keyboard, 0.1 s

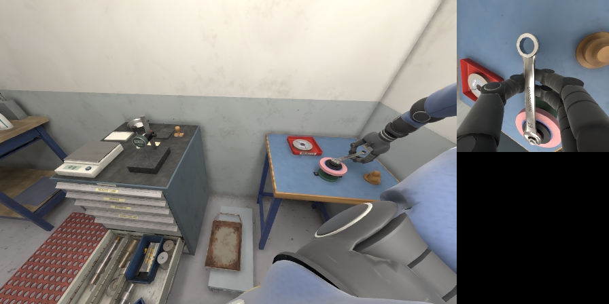R 681 542 629, -9 94 33, 24 34 -91, 0, tips 0 -15 180, 15 -1 169, -15 0 167. Base. Head -32 38. Camera 629, 0 63 78, 100 1 0

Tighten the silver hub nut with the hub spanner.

> d1 s9 e3 middle 0 -2 1
